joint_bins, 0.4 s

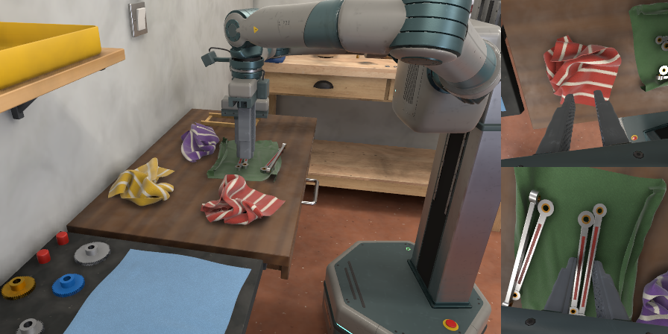R joints 89 6 -91 85 -91 89 -3, 601 77 831, 0 0 -100, 99 -13 0, 24. L joints 123 50 -121 100 110 -83 31, 595 345 961, -1 0 -100, -22 -98 0, 30. Torso joints 591. Base. Camera 594 1177 1333, -1 -89 -45, -100 1 1

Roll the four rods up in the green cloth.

126 128 127 126 127 127 127 79 128 128 128 128 128 128 128 59 128 128 128 128
